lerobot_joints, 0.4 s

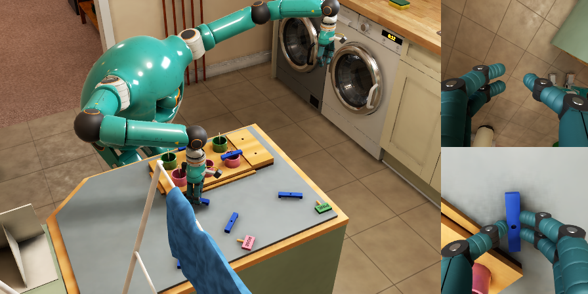R joints 134 88 -106 107 102 -78 115, 508 -327 43, 1 -6 -100, 31 -95 6, 11, tips 0 -15 145, 12 13 147, -12 13 147. L joints 121 87 -78 58 -81 102 -96, 566 527 155, 1 -1 -100, -8 -100 1, 21, tips 0 19 145, 12 -19 147, -12 -18 146. Torso joints 339. Base. Camera 1183 -1200 1120, -43 65 -62, 84 54 -2
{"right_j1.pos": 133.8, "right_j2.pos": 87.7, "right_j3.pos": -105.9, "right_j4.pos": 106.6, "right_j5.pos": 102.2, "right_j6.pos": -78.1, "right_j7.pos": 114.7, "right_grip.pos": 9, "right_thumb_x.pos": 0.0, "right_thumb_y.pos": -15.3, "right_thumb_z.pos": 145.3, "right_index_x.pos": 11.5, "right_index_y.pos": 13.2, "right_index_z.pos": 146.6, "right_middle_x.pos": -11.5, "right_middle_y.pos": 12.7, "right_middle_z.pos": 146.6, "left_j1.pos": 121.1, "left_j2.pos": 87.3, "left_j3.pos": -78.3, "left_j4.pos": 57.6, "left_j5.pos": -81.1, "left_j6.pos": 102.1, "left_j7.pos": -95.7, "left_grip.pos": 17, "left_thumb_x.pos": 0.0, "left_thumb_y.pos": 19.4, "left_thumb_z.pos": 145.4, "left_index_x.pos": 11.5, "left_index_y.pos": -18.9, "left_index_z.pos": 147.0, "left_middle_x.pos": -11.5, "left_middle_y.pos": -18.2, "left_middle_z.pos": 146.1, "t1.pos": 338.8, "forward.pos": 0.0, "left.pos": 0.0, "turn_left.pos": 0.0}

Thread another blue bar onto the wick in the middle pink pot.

{"right_j1.pos": 140.8, "right_j2.pos": 86.9, "right_j3.pos": -101.9, "right_j4.pos": 108.5, "right_j5.pos": 107.0, "right_j6.pos": -85.4, "right_j7.pos": 100.1, "right_grip.pos": 0, "right_thumb_x.pos": 0.0, "right_thumb_y.pos": -4.6, "right_thumb_z.pos": 140.9, "right_index_x.pos": 11.5, "right_index_y.pos": 5.2, "right_index_z.pos": 143.6, "right_middle_x.pos": -11.5, "right_middle_y.pos": 4.8, "right_middle_z.pos": 143.7, "left_j1.pos": 121.1, "left_j2.pos": 87.3, "left_j3.pos": -78.4, "left_j4.pos": 57.5, "left_j5.pos": -81.1, "left_j6.pos": 102.1, "left_j7.pos": -95.7, "left_grip.pos": 17, "left_thumb_x.pos": 0.0, "left_thumb_y.pos": 19.5, "left_thumb_z.pos": 145.3, "left_index_x.pos": 11.5, "left_index_y.pos": -19.0, "left_index_z.pos": 146.9, "left_middle_x.pos": -11.5, "left_middle_y.pos": -18.3, "left_middle_z.pos": 146.1, "t1.pos": 339.1, "forward.pos": 0.0, "left.pos": -0.2, "turn_left.pos": 0.0}
